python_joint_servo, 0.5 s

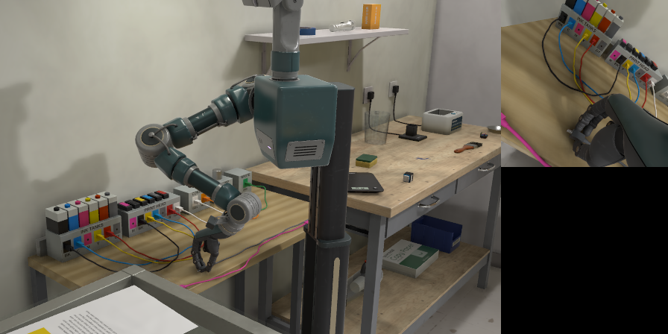R joints 70 -1 -128 119 -125 110 13, 273 8 15, 10 2 -99, 54 -84 4, 13, tips 15 32 124, 24 60 125, 6 61 125, -10 40 67, -21 39 60. Torso joints 800. Base. Camera 602 1445 746, -29 -91 -29, -95 30 2
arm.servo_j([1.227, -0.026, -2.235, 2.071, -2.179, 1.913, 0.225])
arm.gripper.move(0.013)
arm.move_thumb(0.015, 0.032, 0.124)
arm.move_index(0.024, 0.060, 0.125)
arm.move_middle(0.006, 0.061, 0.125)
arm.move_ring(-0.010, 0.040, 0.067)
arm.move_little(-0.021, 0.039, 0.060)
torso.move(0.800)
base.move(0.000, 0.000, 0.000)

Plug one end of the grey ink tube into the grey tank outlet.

arm.servo_j([1.226, -0.026, -2.237, 2.069, -2.180, 1.911, 0.225])
arm.gripper.move(0.000)
arm.move_thumb(0.015, 0.040, 0.123)
arm.move_index(0.023, 0.055, 0.124)
arm.move_middle(0.007, 0.056, 0.124)
arm.move_ring(-0.010, 0.040, 0.066)
arm.move_little(-0.021, 0.039, 0.059)
